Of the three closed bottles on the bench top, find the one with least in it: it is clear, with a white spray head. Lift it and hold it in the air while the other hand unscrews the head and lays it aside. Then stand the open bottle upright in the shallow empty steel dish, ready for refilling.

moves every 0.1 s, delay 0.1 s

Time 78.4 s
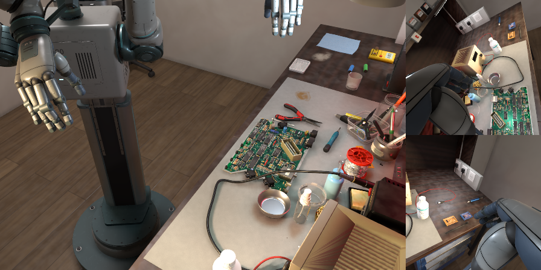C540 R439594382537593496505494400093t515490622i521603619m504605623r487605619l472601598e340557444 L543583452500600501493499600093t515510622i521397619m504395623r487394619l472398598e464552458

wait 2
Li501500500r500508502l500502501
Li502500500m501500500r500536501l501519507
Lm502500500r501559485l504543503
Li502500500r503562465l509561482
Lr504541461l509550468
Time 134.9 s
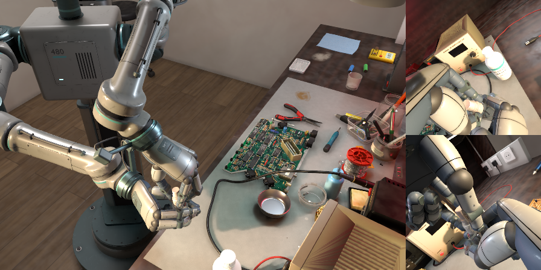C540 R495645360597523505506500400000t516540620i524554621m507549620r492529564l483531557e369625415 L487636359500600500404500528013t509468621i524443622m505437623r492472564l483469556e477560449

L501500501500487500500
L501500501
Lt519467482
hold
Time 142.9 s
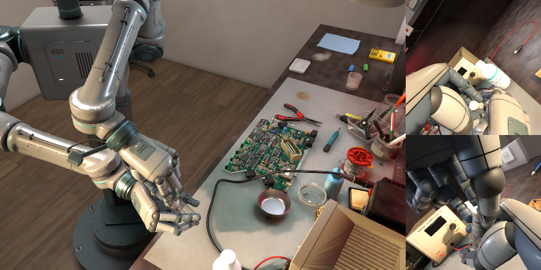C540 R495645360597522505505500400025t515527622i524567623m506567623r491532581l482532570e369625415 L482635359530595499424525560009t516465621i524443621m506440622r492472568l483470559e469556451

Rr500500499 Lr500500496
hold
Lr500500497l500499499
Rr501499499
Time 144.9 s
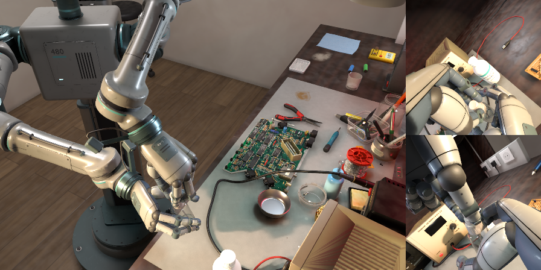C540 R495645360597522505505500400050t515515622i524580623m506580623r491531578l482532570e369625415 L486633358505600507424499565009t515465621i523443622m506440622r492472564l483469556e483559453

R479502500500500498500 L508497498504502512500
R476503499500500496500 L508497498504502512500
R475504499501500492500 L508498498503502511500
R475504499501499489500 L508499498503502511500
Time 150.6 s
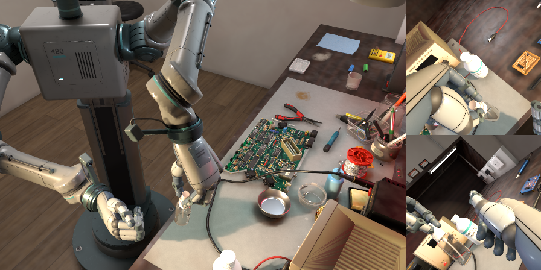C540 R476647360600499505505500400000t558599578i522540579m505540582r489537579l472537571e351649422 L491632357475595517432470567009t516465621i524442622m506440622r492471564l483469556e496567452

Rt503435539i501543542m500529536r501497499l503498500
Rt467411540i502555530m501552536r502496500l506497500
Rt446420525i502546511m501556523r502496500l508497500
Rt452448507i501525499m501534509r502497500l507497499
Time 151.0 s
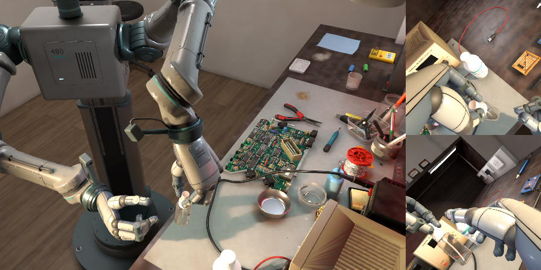C540 R476647360600499505505500400037t554528621i523584622m505575620r490534579l477535571e351649422 L491632357475595517432470567009t516465621i524442622m506440622r492471564l483469556e496567452

Rt474477498i501511498m501517500l504498500
Rt493492497i501506498m500508499
Rt497502498i501495501m500497499 L500500500500501500500
Rt498509499i500489503m500489500 L499500501499501498500i499505499m499508497
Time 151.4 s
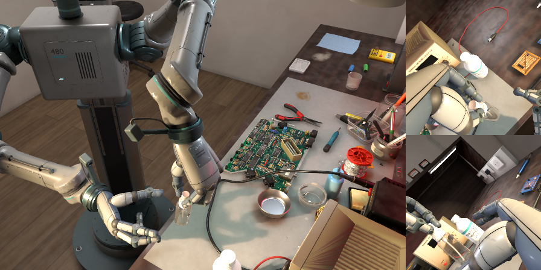C540 R476647360600499505505500400093t517493623i524601620m506601623r492532578l481532571e351649422 L491632357475595517432470567009t516465621i524442622m506440622r492471564l483469556e496567452

R502500500t498510500i500490503 L499500502497501497500
R507499500500500502500t499512500i500492502m500489500 L498500502495502496500
R513498500500500504500t500511500i500489501m500488500 L498501503494502495500i499507498
R518497500499500505500t500510500i500488501m500488500 L498502503494502495500
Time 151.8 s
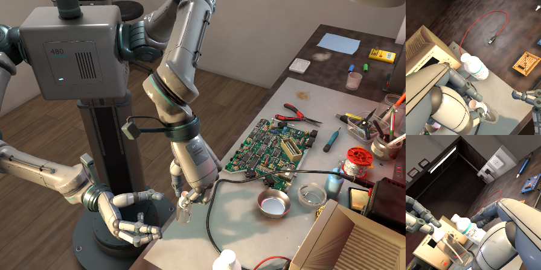C540 R477647360600501505505501400073t515502622i524591623m506590623r492532579l482532571e352648421 L491632357479597513432475570008t516464621i524442622m505440623r492471564l483469556e496566455

R521498499499500506500t500508500i500490500m500495500 L498501502495502496500
R521498499500500505500t500507500i500499500m500496500 L499501502496502497500
R520498500500500503500t500506500i500501500 L499501502496502497500
R519499501500500502500t500499500i500502500m500499500
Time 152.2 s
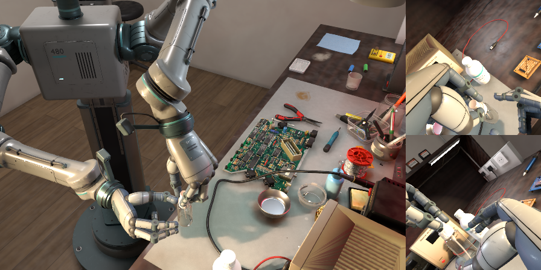C540 R486646359600509505505500400050t515515622i524580623m506580623r492532579l482532571e362638417 L490633358486599506434486574008t516464621i524442622m505440623r492471564l483469556e497563459

R517500501t500504499i499494500m500494499r500499498l501500498
R515500501t500501500i500500499m500499500r500500499l501500500
R513500501i500499500
R511500501t500498500i500499500
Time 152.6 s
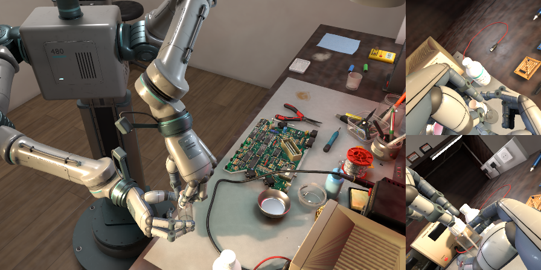C540 R493646359599510505505500400045t515517622i523578623m506576623r492531578l482532570e367637418 L490633358487599504434488574008t516464621i524442622m505440623r492471564l483469556e498563459

R509500501t499500500i500499500
Ri500499500
Rt500501500
Rr499499500
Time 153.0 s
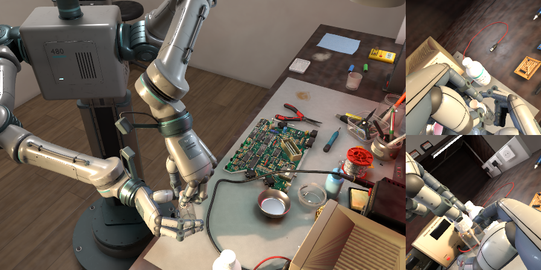C540 R497646360599510505505500400046t515517622i524578623m506578623r492532578l482532571e371637419 L490633358487599504434488574008t516464621i524442622m505440623r492471564l483469556e497563459

hold
Rt500505500i500495500m500494500 Lt500486494m500509496
Lt500484494i498507498
Ri500494500m500494500 L500499500499500501500t500484493
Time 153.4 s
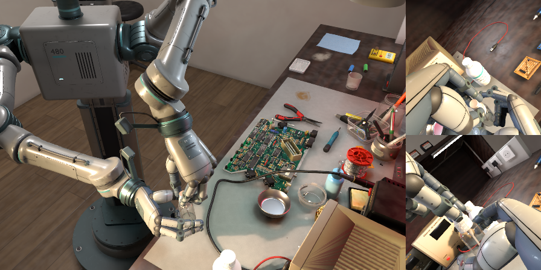C540 R497646360599510505505500400044t515518622i524577623m506577623r491531578l482532571e371637419 L490633358487599504434488574008t516464621i524442622m505440623r492471564l483469556e497563459

Rt500504500i500493500m500494500 L500499500498500502500m500510496
Rt500504500i500493500m500494500 L500499500497500502500
Rt500504500i500493500m500494500 L501499501497500503500
Rt500505500i500493500m500494500 L501498501497500503500
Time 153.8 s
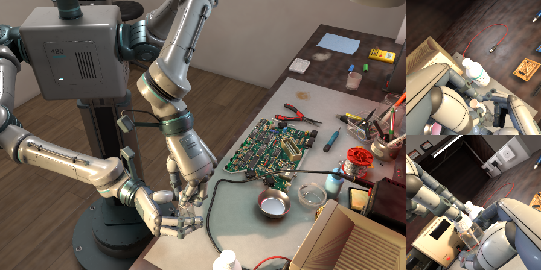C540 R497646360599510505505500400031t515523622i524569623m506568623r491531578l482532571e371637419 L490632358485599502434488575008t516464621i524442622m505440623r492471564l483469556e499564460

Rt500505500i500493499m500494500 L501498500497500503500
Rt500505500i500493499m500494500 L500499500497500503500
Rt500505500m500494500 L500499501497500503500
Rt500500499m500494500 L500499501498500502500
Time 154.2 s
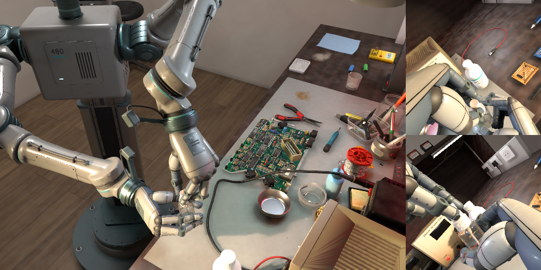C540 R497646360599510505505500400018t515528622i524561622m506561623r491531578l482532571e371637419 L490632358480598498435489575007t515464621i524443622m505440623r492471564l483469556e502565463

Ri500502501m500494500 L500499500499500501500
Rt500500499m500494499 L500500500499500501500
Rt500506499i499497500m500498499
R501500500t501516496i499492498m500495497r501499497l501500498
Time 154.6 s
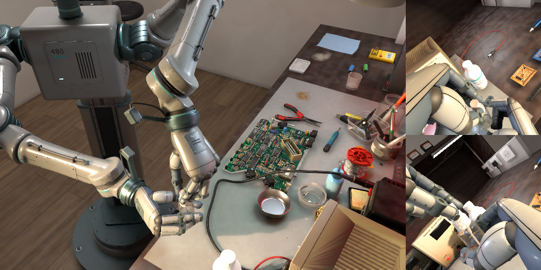C540 R497646360599510505505500400015t515528622i524561623m506554623r491531578l482532571e371637418 L490632358478597495435489575007t515464621i524443622m505440623r492471564l483469556e503565464

Rt502524492i498487496m499492495r501499496l502499496
Rt502524491i498488496m499492495
Ri498488496r500499496l502500496 Lt502483493i499507498m500511495
Ri498490497r500499496l502500496 Lt503481492i498508498m500513494
